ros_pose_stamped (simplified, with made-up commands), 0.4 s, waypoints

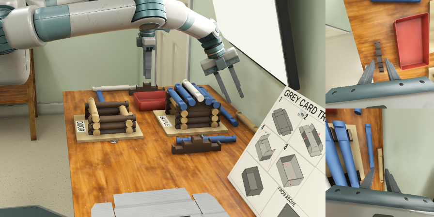R 841 -172 106, 42 -12 -90, 88 -20 43, 37. L 603 234 89, 0 0 -100, -4 -100 0, 40. Base. Camera 218 -1682 620, 22 92 -33, 97 -22 2
right_pose: {position: {x: 0.8409, y: -0.1723, z: 0.1059}, orientation: {x: 0.764, y: 0.605, z: 0.130, w: 0.181}}
right_gripper: {position: 0.0366}
left_pose: {position: {x: 0.6026, y: 0.2341, z: 0.0890}, orientation: {x: 1.000, y: -0.020, z: 0.002, w: 0.001}}
left_gripper: {position: 0.0396}
base: {forward: 0.0000, left: 0.0000, turn_left: 0.000}

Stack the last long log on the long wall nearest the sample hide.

right_pose: {position: {x: 0.8655, y: -0.1775, z: 0.0571}, orientation: {x: 0.706, y: 0.686, z: 0.118, w: 0.129}}
left_pose: {position: {x: 0.6021, y: 0.2341, z: 0.0893}, orientation: {x: 1.000, y: -0.020, z: 0.002, w: 0.001}}
base: {forward: 0.0002, left: -0.0004, turn_left: 0.000}
